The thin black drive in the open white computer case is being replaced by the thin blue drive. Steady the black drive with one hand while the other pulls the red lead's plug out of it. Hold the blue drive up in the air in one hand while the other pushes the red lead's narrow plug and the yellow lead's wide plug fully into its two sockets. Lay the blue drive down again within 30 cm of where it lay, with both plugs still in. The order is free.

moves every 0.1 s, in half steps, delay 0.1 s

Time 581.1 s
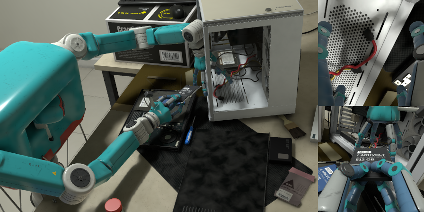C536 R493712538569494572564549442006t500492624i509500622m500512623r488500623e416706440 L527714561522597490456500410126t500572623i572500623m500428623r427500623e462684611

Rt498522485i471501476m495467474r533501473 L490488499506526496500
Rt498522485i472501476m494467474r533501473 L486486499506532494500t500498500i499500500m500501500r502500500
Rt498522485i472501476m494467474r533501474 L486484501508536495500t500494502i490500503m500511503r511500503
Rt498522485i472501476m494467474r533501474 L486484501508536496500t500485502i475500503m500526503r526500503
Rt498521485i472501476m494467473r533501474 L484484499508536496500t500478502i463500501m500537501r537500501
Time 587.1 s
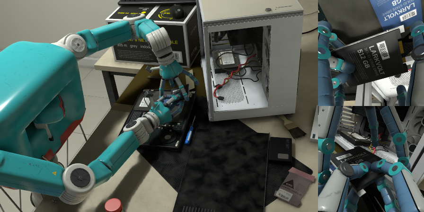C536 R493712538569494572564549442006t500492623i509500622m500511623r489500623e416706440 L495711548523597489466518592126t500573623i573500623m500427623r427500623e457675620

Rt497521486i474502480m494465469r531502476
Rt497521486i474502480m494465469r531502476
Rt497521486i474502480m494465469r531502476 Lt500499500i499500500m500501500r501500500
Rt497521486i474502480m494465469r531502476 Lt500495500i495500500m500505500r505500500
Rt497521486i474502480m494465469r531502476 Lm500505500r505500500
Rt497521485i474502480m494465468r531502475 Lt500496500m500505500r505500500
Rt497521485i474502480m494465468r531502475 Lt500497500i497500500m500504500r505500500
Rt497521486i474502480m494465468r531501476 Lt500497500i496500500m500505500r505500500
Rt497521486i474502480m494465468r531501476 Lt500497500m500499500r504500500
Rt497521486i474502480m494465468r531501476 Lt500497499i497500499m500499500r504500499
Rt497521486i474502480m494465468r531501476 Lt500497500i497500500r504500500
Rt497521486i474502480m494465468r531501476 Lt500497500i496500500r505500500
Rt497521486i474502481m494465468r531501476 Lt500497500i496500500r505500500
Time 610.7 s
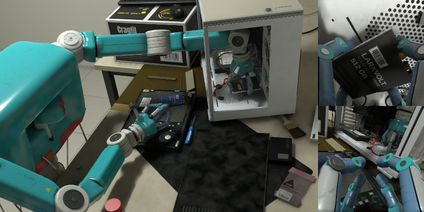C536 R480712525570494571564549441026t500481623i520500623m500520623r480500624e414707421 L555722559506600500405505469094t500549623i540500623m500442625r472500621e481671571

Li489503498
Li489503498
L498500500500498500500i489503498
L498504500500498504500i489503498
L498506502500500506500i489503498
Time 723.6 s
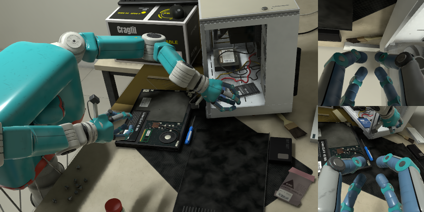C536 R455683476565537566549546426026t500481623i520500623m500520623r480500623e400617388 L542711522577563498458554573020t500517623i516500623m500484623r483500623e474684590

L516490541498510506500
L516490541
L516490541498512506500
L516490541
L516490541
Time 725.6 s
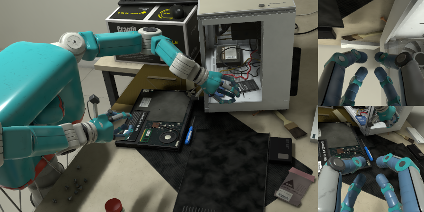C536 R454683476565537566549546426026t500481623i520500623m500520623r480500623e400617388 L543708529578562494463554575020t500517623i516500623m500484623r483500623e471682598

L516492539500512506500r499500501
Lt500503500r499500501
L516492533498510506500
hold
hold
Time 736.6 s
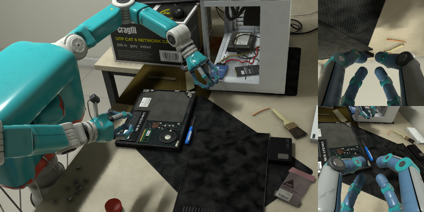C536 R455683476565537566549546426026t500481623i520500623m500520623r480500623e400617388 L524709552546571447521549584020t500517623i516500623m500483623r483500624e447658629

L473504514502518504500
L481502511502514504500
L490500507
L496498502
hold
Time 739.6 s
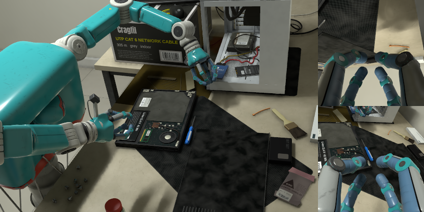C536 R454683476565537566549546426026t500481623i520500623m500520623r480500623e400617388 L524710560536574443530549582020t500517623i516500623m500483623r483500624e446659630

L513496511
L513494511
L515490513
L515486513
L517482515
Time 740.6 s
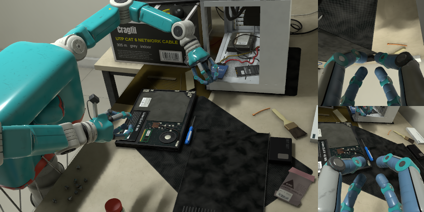C536 R454683476565537566549546426026t500481623i520500623m500520623r480500623e400617388 L525709559538573443528549582019t500516623i516500623m500483623r483500624e446658630

L526482526
L526484526
L526484526t500502500
L526484526
L526484526t500502500
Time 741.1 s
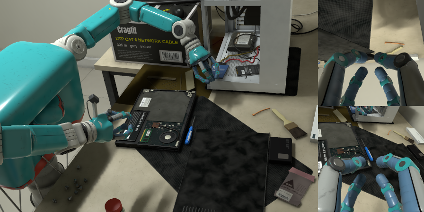C536 R454683476565537566549546426026t500481623i520500623m500520623r480500623e400617388 L527708560540572443528549582019t500516623i516500623m500483623r483500624e446658630

L528484526t500502500
L529484524t500502500
L529482524
L528482526
L528482526
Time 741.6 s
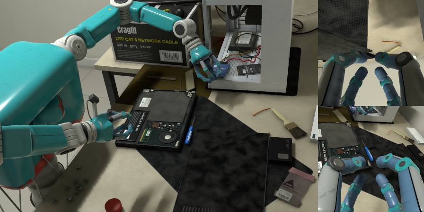C536 R454683476565537566549546426026t500481623i520500623m500520623r480500623e400617388 L528708561541572443527550582020t500517623i516500623m500483623r483500624e446659629

L528482526
L528482526
L528480526
L528480526
L528480526
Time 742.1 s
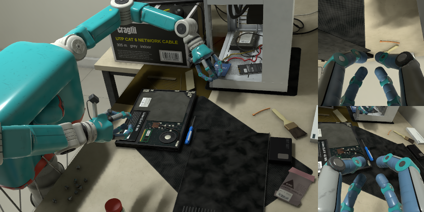C536 R454683476565537566549546426026t500481623i520500623m500520623r480500623e400617388 L530708563541572443527550582020t500517623i516500623m500483623r483500624e447660629

L531480524
L531478524
hold
hold
hold
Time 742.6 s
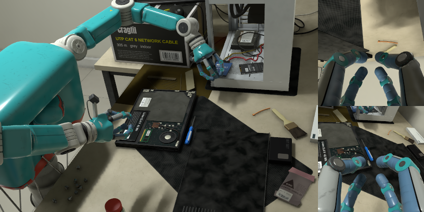C536 R454683476565537566549546426026t500481623i520500623m500520623r480500623e400617388 L531708564541572443527550582020t500517623i516500623m500483623r483500624e447661629

L521480519
hold
L509482513t500509500i508500500m500492500r493500499
L490482501t500520500i517500500m500483500r484500499
L467484488505508508500t500525499i519500500m500481500r481500500
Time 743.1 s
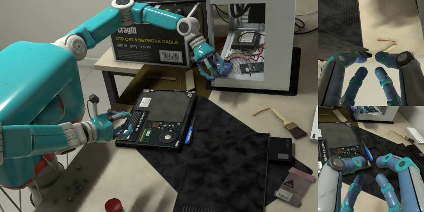C536 R454683476565537566549546426026t500481623i520500623m500520623r480500623e400617388 L532707564541571443528549582023t500519623i517500623m500482623r482500623e447661629

L443486474503502512500t500521498
L432480470503492512500t500505499
L431472474505484512500t500496501
L435468478505478512500
L437466478505476512500
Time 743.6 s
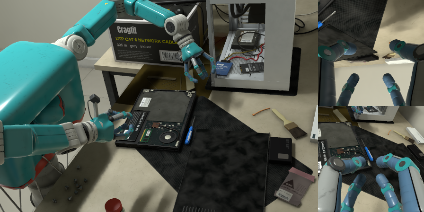C536 R455683476565537566549546426026t500481623i520500623m500520623r480500623e400618388 L516702557539577450517548586062t500539623i536500623m500464623r464500623e441646631

L435466478505478512500
L437468480505478512500
L441470480505478512500
L449472483505480510500
L457476487504484508500
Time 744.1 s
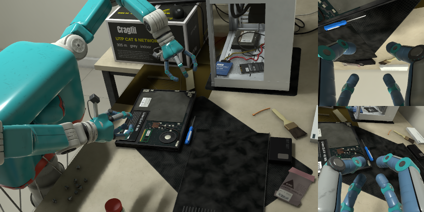C536 R454683476565537566549546426026t500481623i520500623m500520623r480500623e400617388 L501694552539583461494544589060t500537623i536500623m500464623r463500623e437638630

L467482490502488506500
L476488493502492506500
L490492495
hold
L498498500500500500500
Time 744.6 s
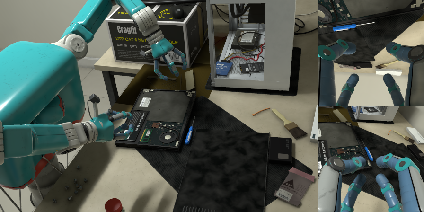C536 R455683476565537566549546426026t500481623i520500623m500520623r480500623e400617388 L494691550538586467483542589060t500537623i536500623m500464623r463500623e438638630

hold
hold
hold
hold
hold
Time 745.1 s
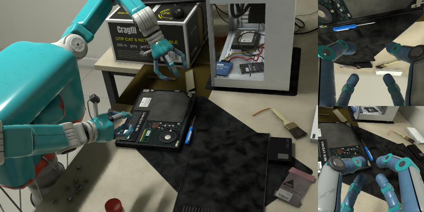C536 R455683476565537566549546426026t500481623i520500623m500520623r480500623e400617388 L493691550538586467483541589060t500537623i536500623m500464623r463500623e438638630

hold
hold
hold
hold
hold
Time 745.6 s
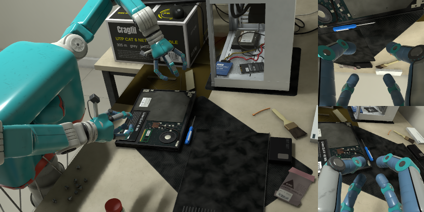C536 R455683476565537566549546426026t500481623i520500623m500520623r480500623e400617388 L493691550538586467483541589060t500537623i536500623m500464623r463500623e438638630

done
